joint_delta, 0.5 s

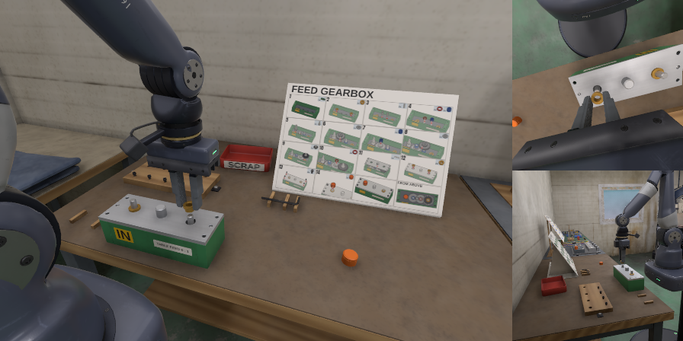R joints 11 13 122 0 44 -12, 323 -52 114, 0 0 -100, -1 100 0, 22. Torso joints 542. Base. Camera -19 -273 394, 85 24 -48, 28 -96 2

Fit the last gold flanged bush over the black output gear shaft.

R499517510500473501479 B500500500
